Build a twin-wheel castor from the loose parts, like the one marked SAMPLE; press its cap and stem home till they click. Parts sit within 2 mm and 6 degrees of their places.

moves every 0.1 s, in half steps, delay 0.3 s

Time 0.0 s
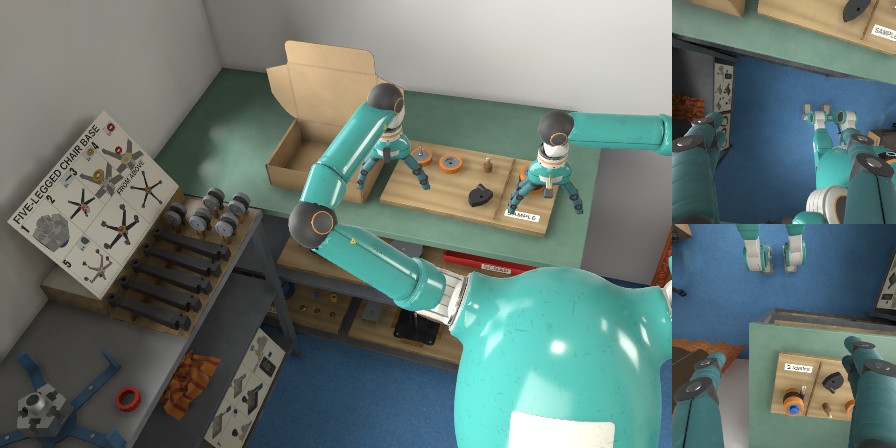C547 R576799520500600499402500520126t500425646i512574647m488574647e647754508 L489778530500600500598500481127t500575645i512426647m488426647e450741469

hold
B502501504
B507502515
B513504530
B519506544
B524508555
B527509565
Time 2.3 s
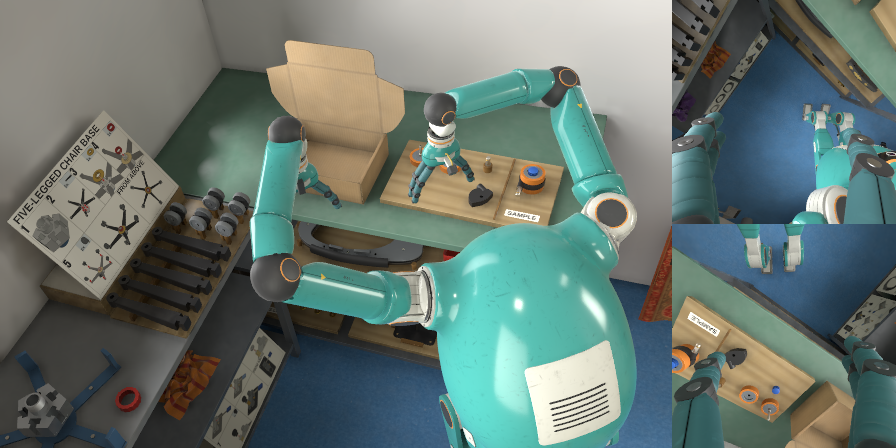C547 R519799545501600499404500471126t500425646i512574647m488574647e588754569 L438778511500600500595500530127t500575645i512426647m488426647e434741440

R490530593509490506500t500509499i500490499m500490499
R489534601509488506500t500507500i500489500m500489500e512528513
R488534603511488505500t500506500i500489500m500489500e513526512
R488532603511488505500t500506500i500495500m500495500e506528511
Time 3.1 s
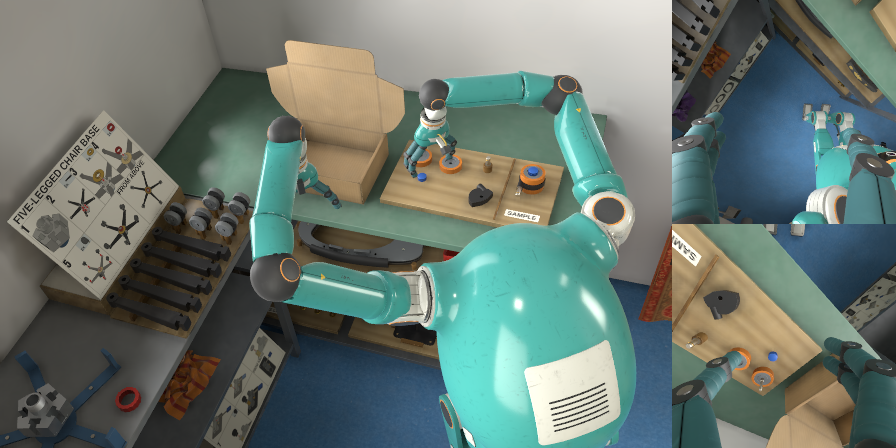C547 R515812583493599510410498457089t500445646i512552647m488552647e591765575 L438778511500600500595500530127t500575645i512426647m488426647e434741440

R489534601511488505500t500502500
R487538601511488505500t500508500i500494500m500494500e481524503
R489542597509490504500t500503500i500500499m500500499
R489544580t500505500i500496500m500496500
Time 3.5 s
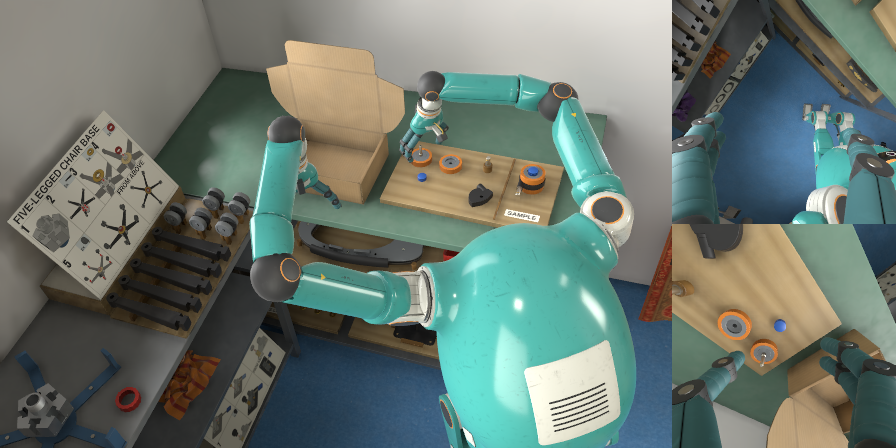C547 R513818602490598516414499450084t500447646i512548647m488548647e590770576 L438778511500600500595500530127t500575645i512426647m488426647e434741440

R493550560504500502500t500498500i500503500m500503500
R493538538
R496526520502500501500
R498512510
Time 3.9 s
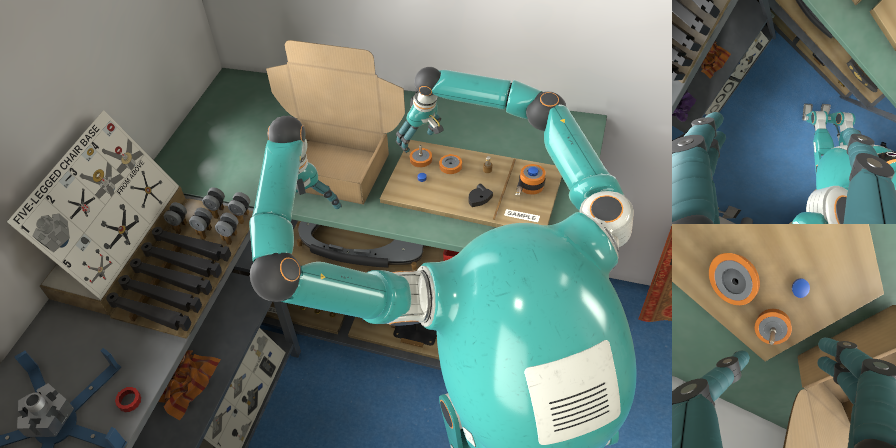C547 R510829623487597519417500445075t500453646i512545647m488545647e583778576 L438778511500600500595500530127t500575645i512426647m488426647e433741440

R498506506
hold
R500502500
hold
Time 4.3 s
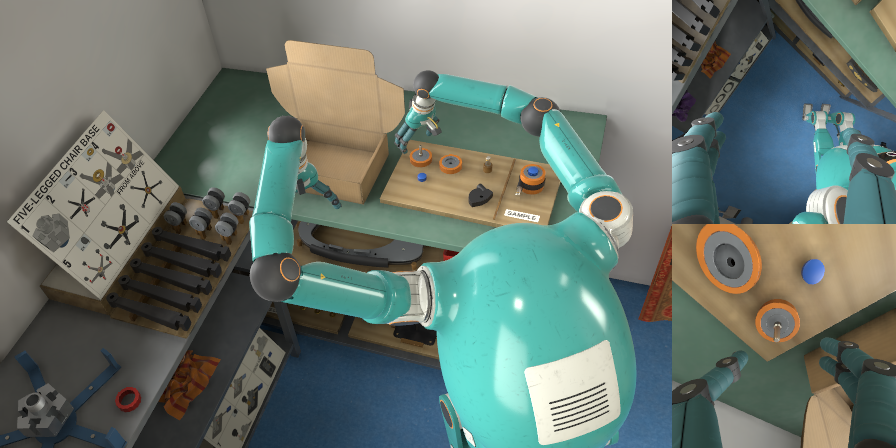C547 R510833626487597520417500445080t500451646i512548647m488548647e581781576 L438778511500600500595500530127t500575645i512426647m488426647e433741440

hold
hold
R506514496
R514530493
R517538494
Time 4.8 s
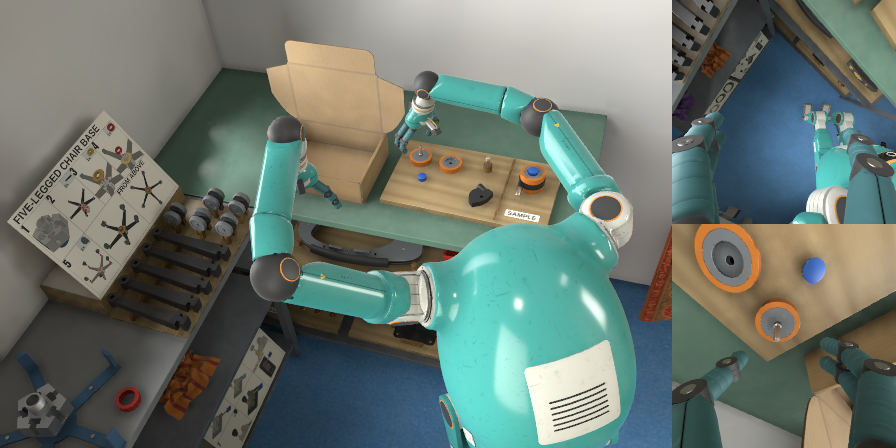C547 R510834626487597520417500445080t500451646i512548647m488548647e581781576 L438778511500600500595500530127t500575645i512426647m488426647e433741440

R515538495
R509538495
R503536497
R501530498e499508502
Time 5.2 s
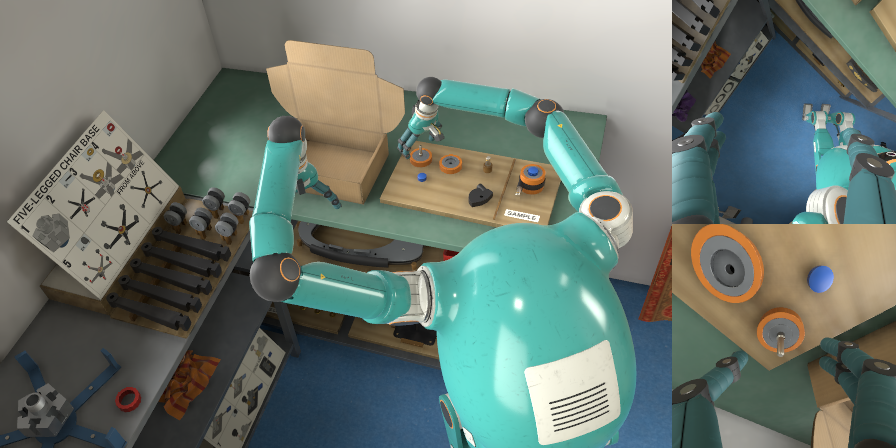C547 R513840625487597520416500445080t500451646i512548647m488548647e586785578 L438778511500600500595500530127t500575645i512426647m488426647e433741440

R500522500
R500512500
hold
R500500500
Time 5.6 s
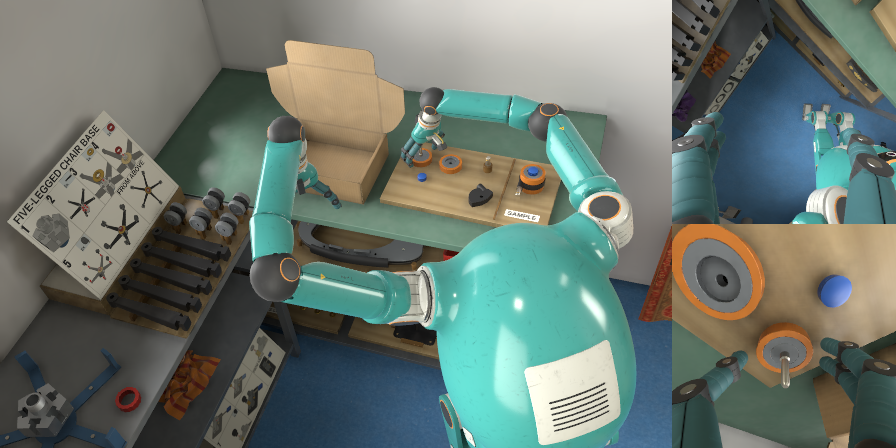C547 R513847624487597520416500445080t500451646i512548647m488548647e587787578 L438778511500600500595500530127t500575645i512426647m488426647e433741440

hold
Rt500505500i500496500m500496500
Rt500506500i500495500m500495500
Rm500495500
Ri500495500m500495500
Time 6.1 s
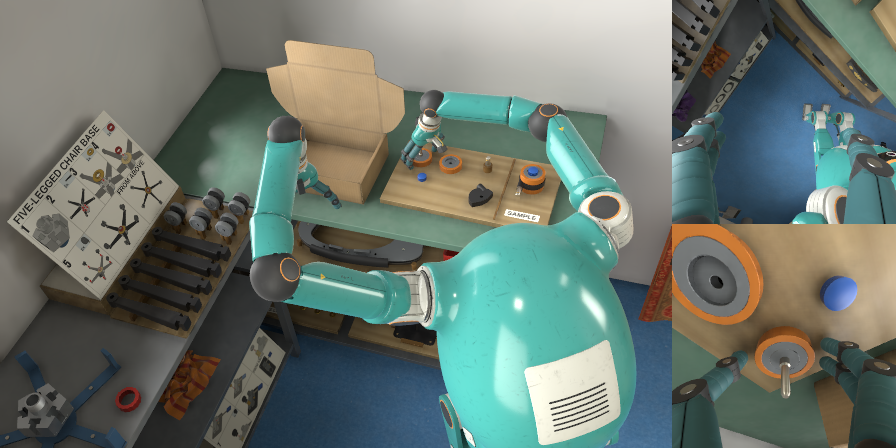C547 R513848624487597520416500445079t500451646i512547647m488547647e587787578 L438778511500600500595500530127t500575645i512426647m488426647e433741440

Ri500495500m500495500
Rt500504500i500495500m500495500
Ri500495500m500495500
Rt500504500i500495500m500495500
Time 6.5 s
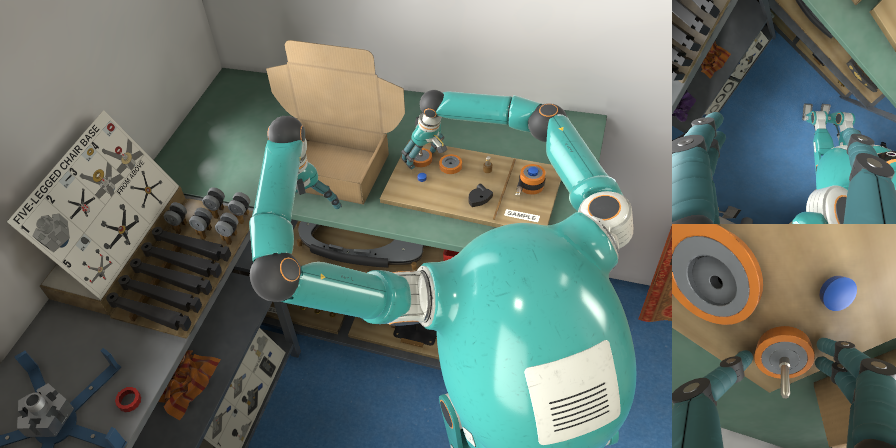C547 R513848624487597520416500445068t500456646i512542647m488541647e587787578 L438778511500600500595500530127t500575645i512426647m488426647e433741440

Rt500505500i500495500m500499500
Rt500505500i500495500
Rt500500499i500495500m500501500
Rt500501499i500499500m500499500
Rt500507499i500496500m500494500
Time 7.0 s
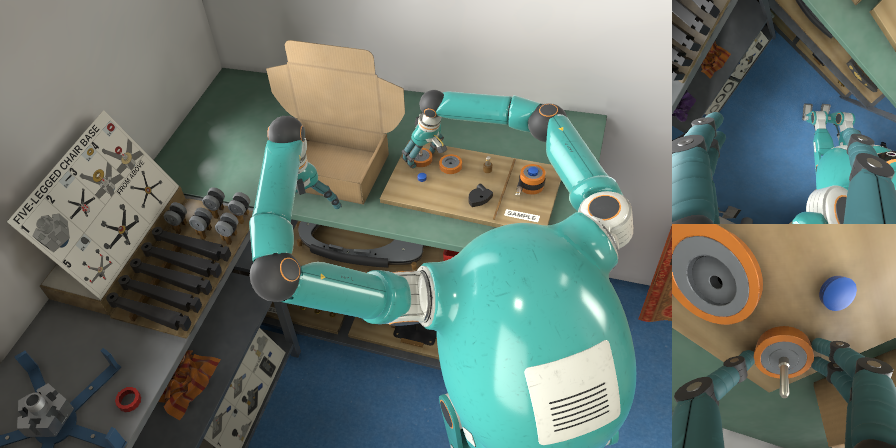C547 R513848624487597520416500445059t500461646i512537647m488538647e587787578 L438778511500600500595500530127t500575645i512426647m488426647e433741440

Rt500513498i500492499m500490499
R500498500t500516497i500489498m500488498
R502480496i500488498
R503464488t500515497i500488498m500487498
R510464459
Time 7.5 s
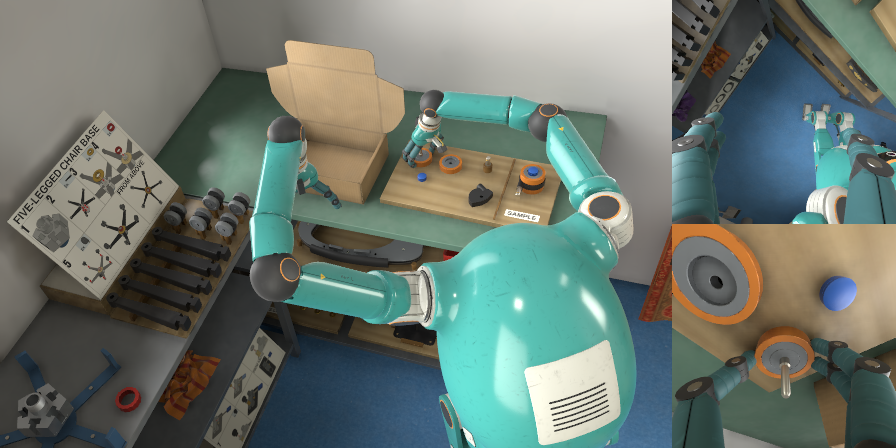C547 R513848624487597520416500445057t500463645i512536647m488537647e587787578 L438778511500600500595500530127t500575645i512426647m488426647e433741440

R518478430
R523492412e550482503
R523502406498500499500e545484501
R524506404e541488500
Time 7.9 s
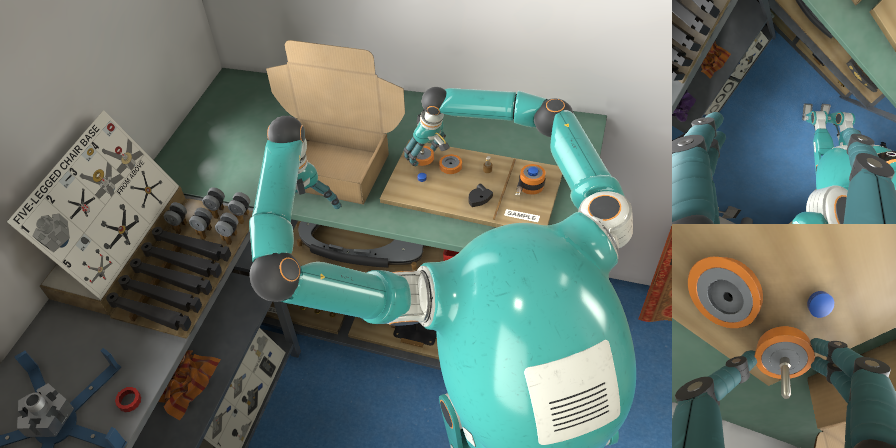C547 R516841616487597521416500445056t500463645i512536646m488537647e593783579 L438778511500600500595500530127t500575645i512426647m488426647e433741440

R523504408
R519510421
R516518440
R509520463
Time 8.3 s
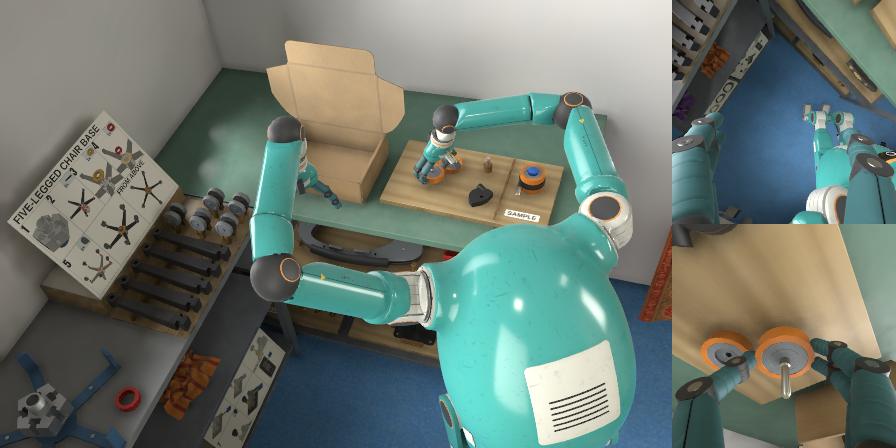C547 R521842596487597521416501445056t500463645i512536646m488537647e602781579 L438778511500600500595500530127t500575645i512426647m488426647e434741440

R505518483497500501500
R501516492
R501514498498500499500
R500510500
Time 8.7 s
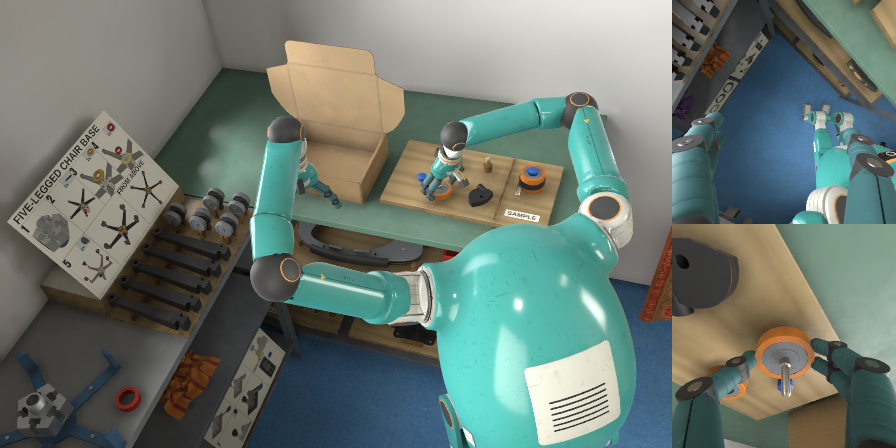C547 R523845587487597521416500445056t500463645i512536646m488537647e604782579 L438778511500600500595500530127t500575645i512426647m488426647e434741440

R500506500
hold
hold
R500504500t500508499i500494499m500494499
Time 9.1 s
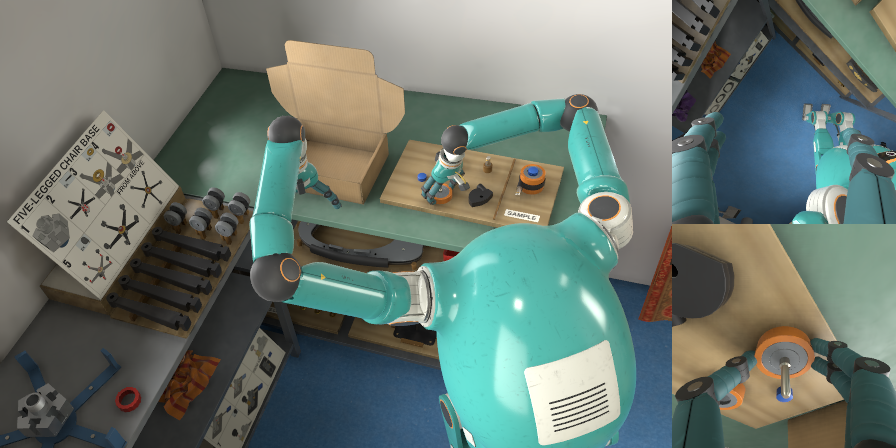C547 R523848586487597520416500445056t500463645i512536646m488537647e604783579 L438778511500600500595500530127t500575645i512426647m488426647e434741440

R500506500t500499500i500500501m500500501
Rt500499500i500502500m500502500
Rt500498500i500503500m500503500
Rt500497500i500505500m500504500
Rt500492500i500510501m500507500
R500502500t500492500i500513501
R500496500t500495500i500514501
R498476499i500514500
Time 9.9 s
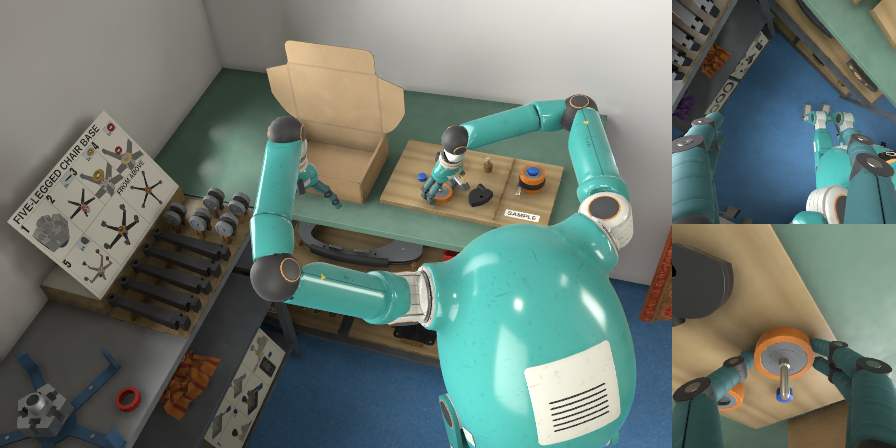C547 R523848586487597520416500445062t500459645i512536646m488541647e605784579 L438778511500600500595500530127t500575645i512426647m488426647e434741440

R501450503i500506500
R519430512494506498500i500499500e515460495
R540428525489514495500i500496500e525458491
R563450541485518494500e545474490
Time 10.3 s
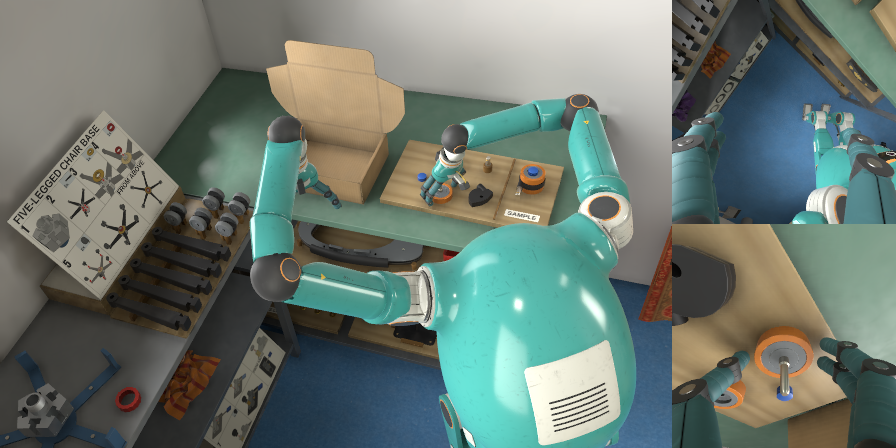C547 R523844586487597520416500445078t500453645i512550647m488545647e605781579 L438778511500600500595500530127t500575645i512426647m488426647e434741440

R584480554483518493500e558496491
R594492560484518491500e560504490
R591494557486518492500i500499500e548496489
R583496551486516492500
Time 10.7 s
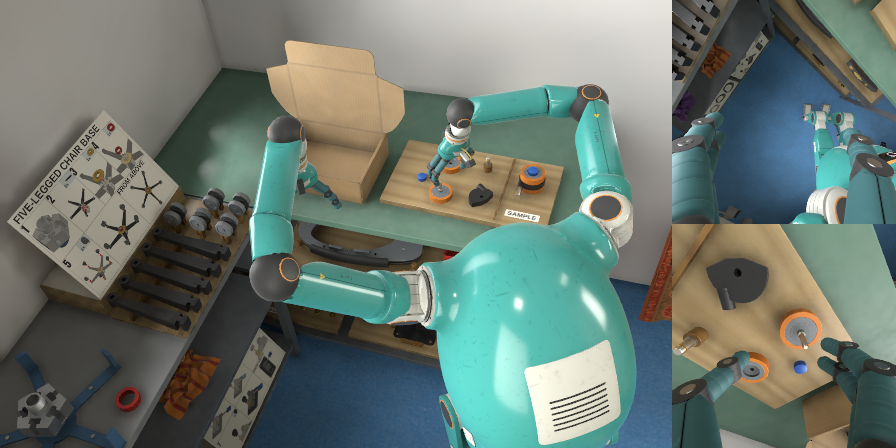C547 R534832593492599512411498454076t500453645i512547647m488545647e614776577 L438778511500600500595500530127t500575645i512426647m488426647e433741440

R571496544489514491500
R548498530494510493500
R529500518
R516500509
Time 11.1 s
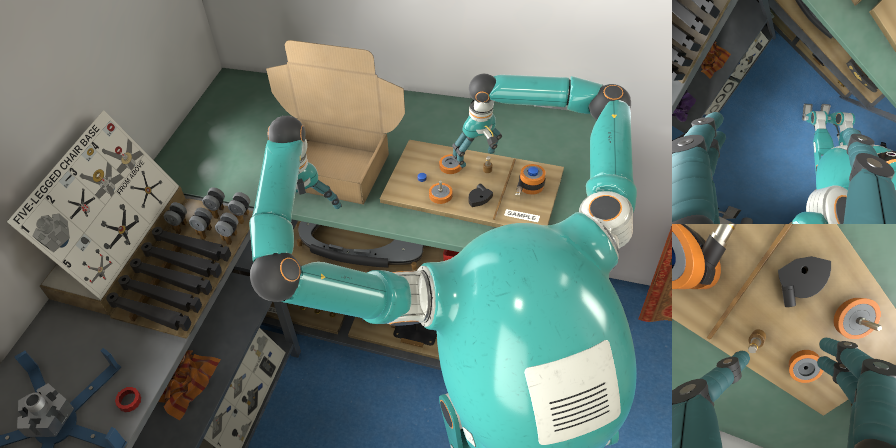C547 R553831604498600502406499465076t500453645i512546647m488545647e623776575 L438778511500600500595500530127t500575645i512426647m488426647e433741440

R509500506500500500500
hold
hold
hold
